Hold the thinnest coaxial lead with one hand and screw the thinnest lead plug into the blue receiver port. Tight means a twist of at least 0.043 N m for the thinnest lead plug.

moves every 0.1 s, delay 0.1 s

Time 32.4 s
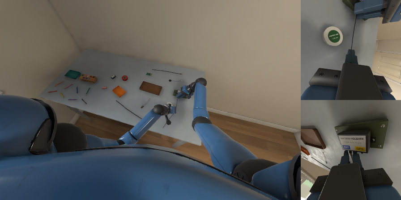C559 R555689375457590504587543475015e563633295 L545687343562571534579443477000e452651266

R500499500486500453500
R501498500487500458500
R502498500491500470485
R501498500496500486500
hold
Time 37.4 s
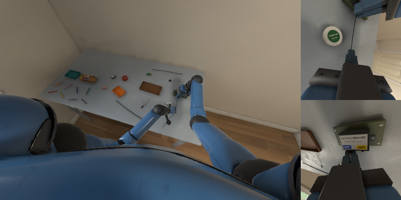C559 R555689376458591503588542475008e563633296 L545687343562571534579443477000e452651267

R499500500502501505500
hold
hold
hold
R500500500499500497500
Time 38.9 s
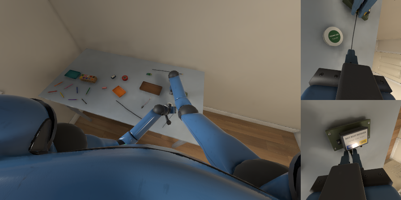C559 R556689375533593481589463474014e545623307 L546687342562571534579443477000e453651266

hold
R499500500501500502500
R499500500505500516500
R499501500509500531500
R499501500512500542500
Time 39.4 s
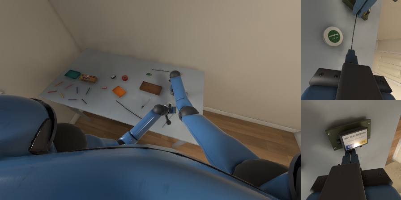C559 R556689375523596484593473473008e548626305 L546687342562571534579443477000e453651266

R498501500514500547500
R498500500513500543500
R499500500510500534510
R499500500505501519507
hold
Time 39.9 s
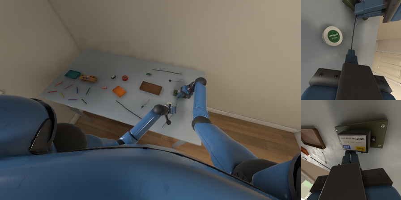C559 R555689375444583507580556477008e567633295 L545687343562571534579443477000e452651267

hold
R499500500500500499500
hold
R500500500499500497500
R501500500495500484500
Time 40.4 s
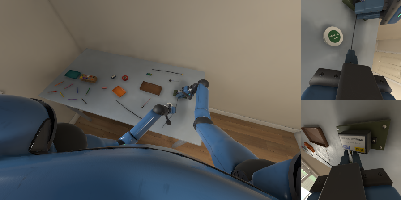C559 R555689375444583507580556477015e566633295 L546687343562571534579443477000e453651266

R501500500491500470500
R500501499487500458500
R500500499486500451500
R501498500487500455500
R501498500489500465485
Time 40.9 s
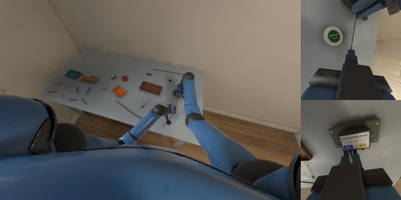C559 R556690375500600491596497472015e554630301 L546687343562571534579443477000e453651267

R501498500494499480500
R501498500498499493500
R501499499
hold
hold
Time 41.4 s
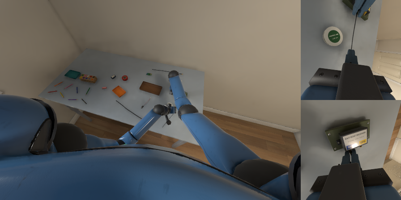C559 R556689375533593481589463474008e545623308 L546687343562571534579443477000e453651266

R500500499501500503500
R499501499505500516500
R499501500509500530500
R498502499512500542500
R498501500514500548500
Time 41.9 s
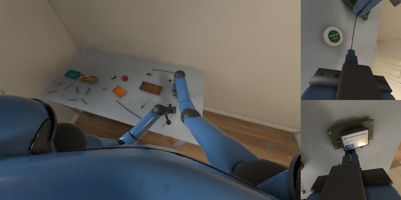C559 R556689375509599488595488473008e551628302 L546687343562571534579443477000e453651266

R498500500513500543500
R498500500510500533510
R499500500505501518507
hold
R499500500500500500500
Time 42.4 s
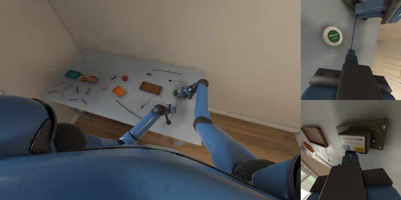C559 R555689376444582507579556477008e566633295 L545687343562571534579443477000e452651266

hold
R500500500
hold
hold
hold
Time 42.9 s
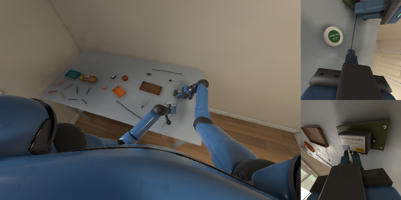C559 R555689375443582507579557477015e567633295 L546687343562571534579443477000e453651266

hold
hold
hold
hold
hold
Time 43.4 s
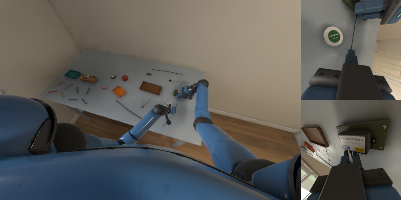C559 R555689375444582507579556477015e567633295 L546687343562571534579443477000e453651266

hold
hold
R500500499495500484500
R501500499490500468500
R501500500487500457500
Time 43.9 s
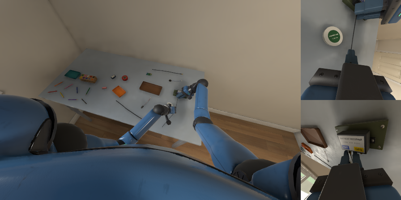C559 R555690375452587505584548476015e565633295 L545687343562571534579443477000e452651266

R501500500485500451500
R501499500487500455500
R501498500490500465485
R501498499494500479500
hold
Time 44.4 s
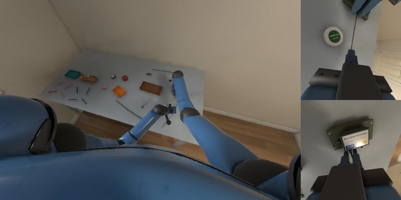C559 R556690375527595483591469473015e547624306 L546687343562571534579443477000e453651266

hold
R500499500
hold
R500499500501500503500
R499500500505500516500
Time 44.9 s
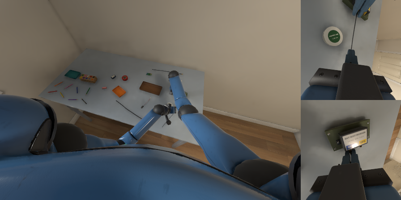C559 R556689375533593481589463474008e545623307 L546687343562571534579443477000e453651266

R499500500509500530500
R499501500513500542500
R499500500514500547500
R499500500513500542500
R499499500510500533510
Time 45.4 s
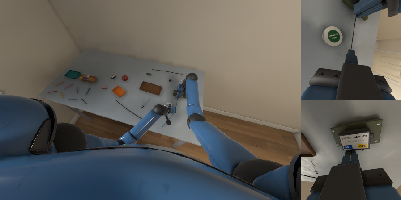C559 R555689376464593501590535474008e563633296 L545687343562571534579443477000e452651267

R499499500505500518507
R500499500501501505500
R500500500500501500500
R500500500499500497500
R500501500495500484500
